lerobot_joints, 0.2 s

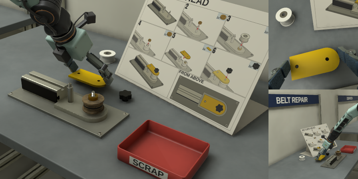R joints 130 -35 128 116 78 23 -61, 610 70 34, 55 3 -84, 5 -100 0, 118. Torso joints 286. Camera -69 -547 504, 72 49 -49, 58 -81 5
{"j1.pos": 129.6, "j2.pos": -35.2, "j3.pos": 127.5, "j4.pos": 115.6, "j5.pos": 78.0, "j6.pos": 22.6, "j7.pos": -60.6, "grip.pos": 85, "t1.pos": 285.6}

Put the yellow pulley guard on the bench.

{"j1.pos": 130.1, "j2.pos": -36.0, "j3.pos": 128.2, "j4.pos": 115.8, "j5.pos": 80.7, "j6.pos": 22.3, "j7.pos": -63.0, "grip.pos": 76, "t1.pos": 285.5}
